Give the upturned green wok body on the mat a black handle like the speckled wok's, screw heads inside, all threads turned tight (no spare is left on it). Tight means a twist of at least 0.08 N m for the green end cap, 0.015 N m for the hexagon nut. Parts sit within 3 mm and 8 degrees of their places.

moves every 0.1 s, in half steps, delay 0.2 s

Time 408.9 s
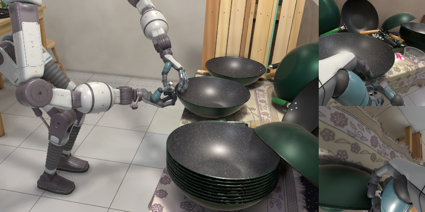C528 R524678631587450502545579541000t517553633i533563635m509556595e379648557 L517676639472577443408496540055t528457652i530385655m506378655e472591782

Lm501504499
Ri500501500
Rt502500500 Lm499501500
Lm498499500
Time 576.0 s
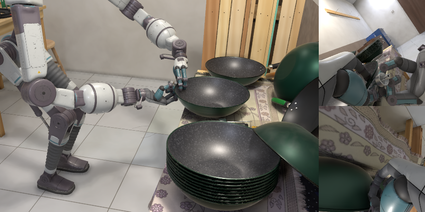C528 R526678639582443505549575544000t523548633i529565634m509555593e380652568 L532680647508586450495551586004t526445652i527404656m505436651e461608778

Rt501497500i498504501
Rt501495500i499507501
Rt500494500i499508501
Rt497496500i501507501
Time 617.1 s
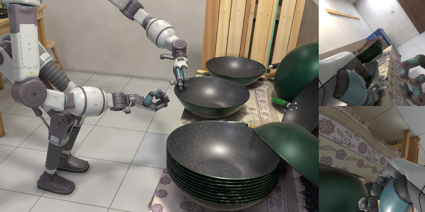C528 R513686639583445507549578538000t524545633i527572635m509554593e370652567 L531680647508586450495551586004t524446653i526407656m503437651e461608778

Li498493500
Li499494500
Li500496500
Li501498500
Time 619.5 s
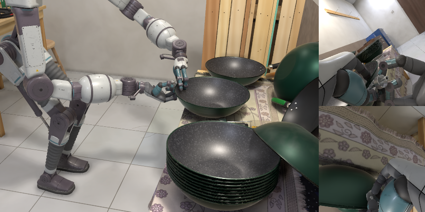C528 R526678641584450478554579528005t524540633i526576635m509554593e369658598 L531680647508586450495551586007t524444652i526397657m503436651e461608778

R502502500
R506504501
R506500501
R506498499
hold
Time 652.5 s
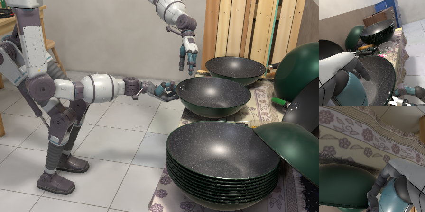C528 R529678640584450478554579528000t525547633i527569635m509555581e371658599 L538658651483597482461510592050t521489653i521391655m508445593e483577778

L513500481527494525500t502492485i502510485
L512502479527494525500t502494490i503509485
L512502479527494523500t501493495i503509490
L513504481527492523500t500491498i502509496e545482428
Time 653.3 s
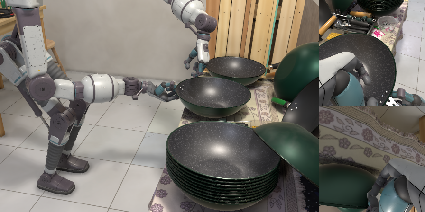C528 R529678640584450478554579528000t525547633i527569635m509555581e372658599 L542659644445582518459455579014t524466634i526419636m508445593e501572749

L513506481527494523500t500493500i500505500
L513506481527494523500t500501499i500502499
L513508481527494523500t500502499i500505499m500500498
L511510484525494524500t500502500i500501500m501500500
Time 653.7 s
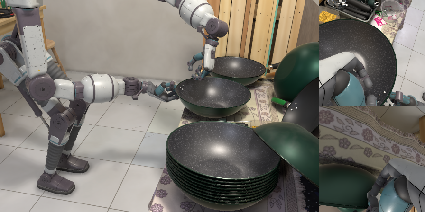C528 R529678640584450478554579528000t525547633i527569635m509555581e372658599 L544660640430565530466433566008t524463633i526425635m508445593e507573730

L503516485520496516500t500497500m500500501
L495526487512498510500t500496500m500500501e503510442
R500500500 L494530489510500508500t500495500
L494528489509500506500t500498499i500502499m500500499
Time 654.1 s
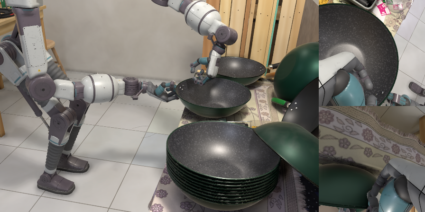C528 R529678640584450478554579528000t525547633i527569635m509555581e372658599 L544663637422552535473421556006t524462633i527426636m509446593e508575713

L491530487509498506500t500499500i500499500
L492530489507498507500t500498500i500499500
L490530492507498507500i500499500
L489526496507498507500m500500501
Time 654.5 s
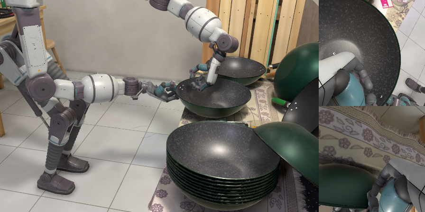C528 R529678640584450478554579528000t525547633i527569635m509555581e372658598 L542669635419546537476417551004t524460633i527425635m509446592e506579703

L484522501
L479520506
L477518509
L477516509
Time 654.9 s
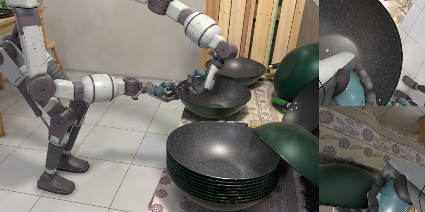C528 R529678640584450478554579528000t525547633i527569635m509555581e372658598 L539674635417542538478415548002t524458633i527425635m509446593e505583700

L487510507
hold
hold
L495502503
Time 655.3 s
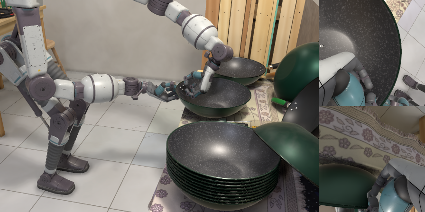C528 R529678640584450478554579528000t525547633i527569635m509555581e372658598 L536676637418542538478415548002t524458633i527425635m509446593e505584704

R502500500 L487506509
L486508511500498500500e502496522
L488506511
L487506509
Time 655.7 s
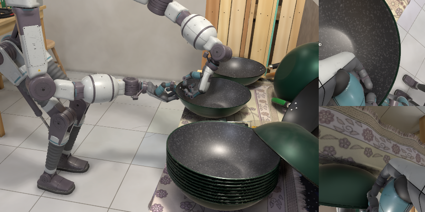C528 R529678640584450478554579528000t525547633i527569635m509555581e372658598 L534677638417542537478415547002t524458633i527425635m509446593e505584707

L487506509500498500500
L493504507
hold
hold
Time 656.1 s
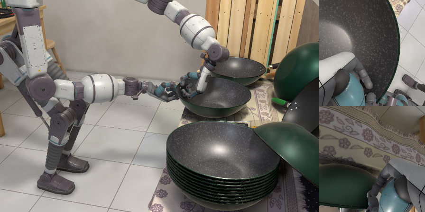C528 R529678640584450478554579528000t525547633i527569635m509555581e372658598 L531678640417542536477415547002t524458633i527425635m509446593e505584711

hold
L498502500
L496502501
L494502501
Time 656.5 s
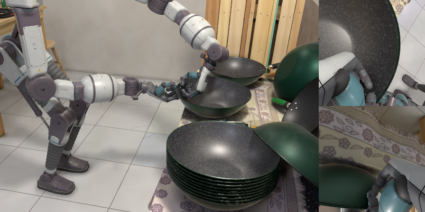C528 R529678640584450478554579528000t525547632i527569635m509555581e372658599 L531678640417542536477415547002t524458633i527425635m509446593e505584711

L496502503
hold
hold
L500500500497498495500t500499500i500501500
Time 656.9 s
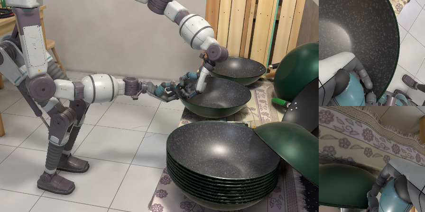C528 R529678640584450478554579528000t525547632i527569635m509555581e372658599 L531678640417543536477415547002t524458633i527425635m509446593e505584712

L502498500494496489500t500496500i500504500
hold
Rt500502500i501497499 L500498500497498496500t500496500i501504500
Lt500496500i501504500
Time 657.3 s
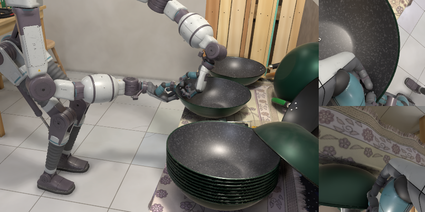C528 R529678640584450478554579528000t525547632i527569635m509555581e372658598 L531678640419548533472418549000t524455633i527428635m509446593e505583716

L500500500500500500500t500502500i501504500
Ri500497499 Lt500502500i500504501
Lt500499499i500501499m500500499
Lt500496498i500502498m500501496
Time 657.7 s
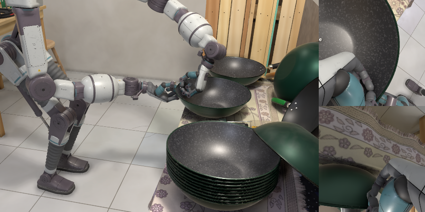C528 R529678640584450478554579528000t525546633i528569635m509555581e372658598 L531678640419548533472418550000t524455633i528432636m509446593e505583717

hold
R500498500 Lt500495498i500503498m500500496
Lm500500496
Lt501496499m500500501
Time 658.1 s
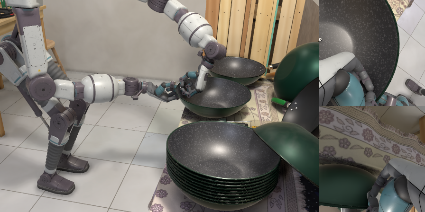C528 R529678640584450478554579528000t524547633i527569635m509555581e372658598 L531678640419548533472418550000t524455633i527431635m509446589e505583717

Lt500502500i501498500m500500504
Lt500505500i501495500m500500506
Lm500499505
Li499497500m500499504
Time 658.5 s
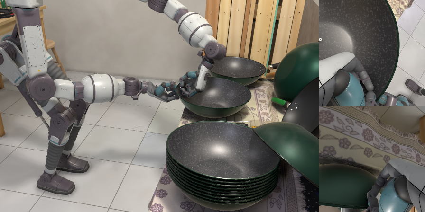C528 R529678640584450478554579528000t524547633i527569635m509555581e372658598 L531678640419548533472418550000t524457633i528428635m509446593e505583717

Lm500499503
Lt501501500m500499503
Lt501498500i500501500
Lt501495499i500505499
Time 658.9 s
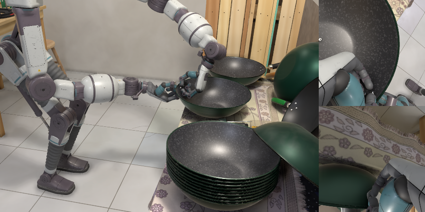C528 R529678640584450478554579528000t524547633i527569635m509555581e372658598 L531678640419548533472418550004t524460633i527427635m509445597e505583717

Lt501492499i501507499m500500501
Lt500492498i501508498
Li501505499m500500501
Lt499495498
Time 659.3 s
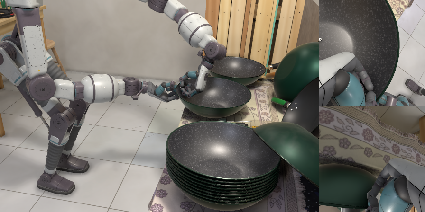C528 R529678640584450478554579528000t524547633i527569635m509555581e372658598 L531678640419548533472418550000t525455633i527431635m509445598e505583717

Lt498495498i502505498
Lt497494498i503506498m500500501
Lt496494498i503506498
Lt497493498i503507497
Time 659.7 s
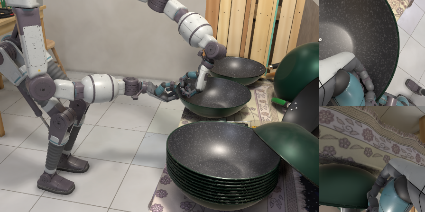C528 R529678640584450478554579528000t524546633i527569635m509555581e372658598 L531678640419548533472418550000t522454633i530432636m509445599e505583717

L500500500t498493498
Lt499493499i501506498
Lt498498500i502502500
Lt496501500i503500500
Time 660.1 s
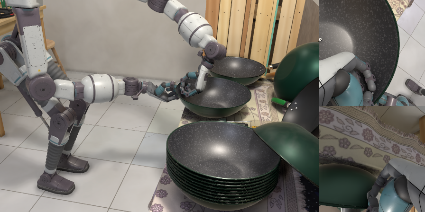C528 R529678640584450478554579528000t524547633i527569635m509555581e372658598 L531678640419548533472418550000t517450633i533435635m509445599e505583717

Lt495503500i504497500
Lt497504500i503496500
Lt502506500i499494500
Lt508507500i494494500
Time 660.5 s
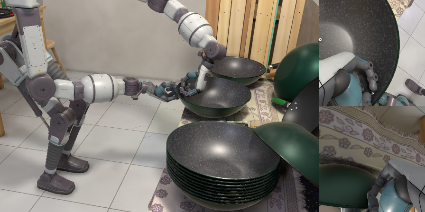C528 R529678640584450478554579528000t524547633i527569635m509555581e372658598 L531678640419548533472418550000t513452633i537433635m509445599e505583717

Lt510506500i490495500
Lt509503500i492498500
Lt505498499i496502499
Lt503494499i500506499
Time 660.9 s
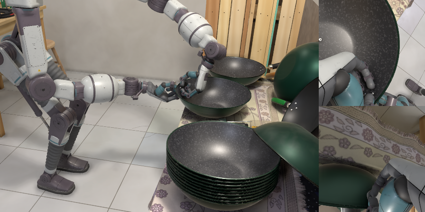C528 R529678640584450478554579528000t524547633i527569635m509555581e372658598 L531678640419548533472418550002t523459633i528427635m509445599e505583717

Lt502492498i501508499
Lt500494499
Lt499495499
Lt498495498
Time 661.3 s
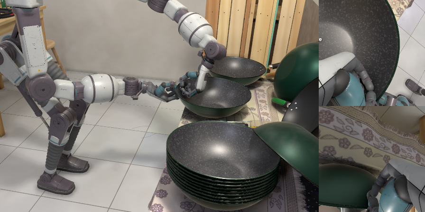C528 R529678640584450478554579528000t524547633i527569635m509555581e372658598 L531678640419548533472418550000t525455633i528431636m509445599e505583717

Lt497495498i502505497
Lt497494498i503506497
Li504506497
Lt498493498i503507497
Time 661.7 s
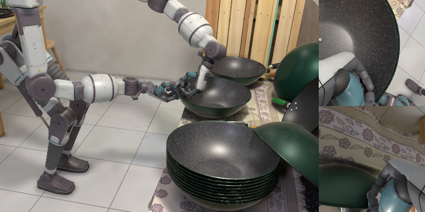C528 R529678640584450478554579528000t524547633i527569635m509555581e372658598 L531678640419548533472418550000t520453633i530433636m509445599e505583717

Lt499494499i502506498
Rt499503499 Lt499494499
Lt496499500i502500500
Lt495502500i504498500
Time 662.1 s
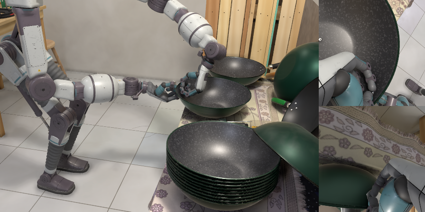C528 R529678640584450478554579528000t524547633i527569635m509555581e372658598 L531678640419548533472418550000t518450633i534436635m509445599e505583717

Lt495504500i504497500
Lt499506500i501495500
Lt505507500i495494500
Lt510507500i491494500
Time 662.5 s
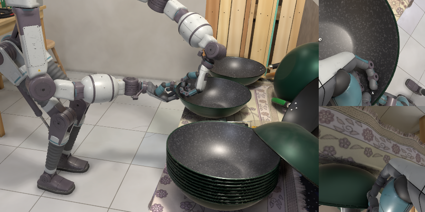C528 R529678640584450478554579528000t524547633i527569635m509555581e372658598 L531678640419548533472418550000t513453633i538433635m509445599e505583717

Lt510505500i491496500
Lt507500500i495500500
Lt503495499i498505499
Lt502492498i500508499
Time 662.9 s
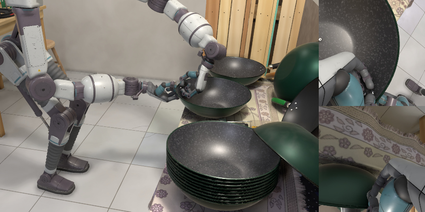C528 R529678640584450478554579528000t524547633i527569635m509555581e372658598 L531678640419548533472418550002t524459633i528428635m509445599e505583717

Lt500493498i501507498
Lm499499501
Lt498495499i501505498
Li502505498
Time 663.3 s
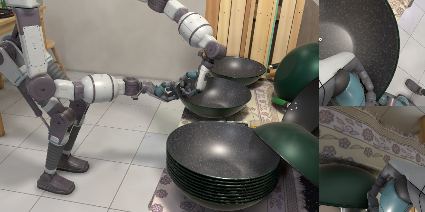C528 R529678640584450478554579528000t524547633i527569636m509555581e372658598 L531678640419548533472418550000t524455633i528431635m509445599e505583717

Lt497494498i503506498
Lt497494498i503506498
Lt497493498i503507497
Lt498493498i502506498
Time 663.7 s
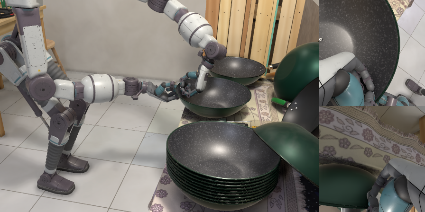C528 R529678640584450478554579528000t524547633i527569636m509555581e372658598 L531678640419548533472418550000t520452633i531433635m508444600e505583717

Lt499494499i501506498
Lt498499500i502501500
Lt496501500i504499500
Lt495503500i504497500
